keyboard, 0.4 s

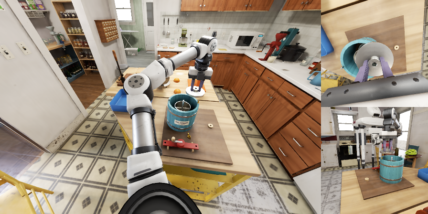R 203 328 534, 0 100 1, 99 0 -14, 32. Base. Camera 597, 0 66 75, 100 0 0

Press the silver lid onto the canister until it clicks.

> a51 f28 s16 x32
